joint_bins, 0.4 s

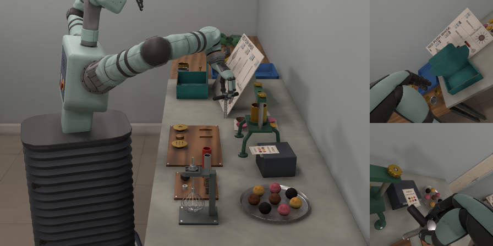R joints 129 88 -109 111 -143 127 -108, 473 -388 224, -1 0 -100, 24 -97 0, 15, tips 12 26 104, 17 53 105, 3 54 105. L joints -29 99 98 112 160 -136 83, 293 398 390, 0 0 -100, -100 0 0, 81, tips 13 10 103, 18 -89 104, 3 -90 105. Torso joints 208. Base. Camera -130 -1968 827, 25 89 -39, 96 -28 -1

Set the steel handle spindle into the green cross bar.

131 111 142 93 144 95 79 0 128 128 128 128 128 128 128 128 128 128 128 128 128 128 128 128 255 128 128 128 128 128 128 128 128 128 128 128 128 128
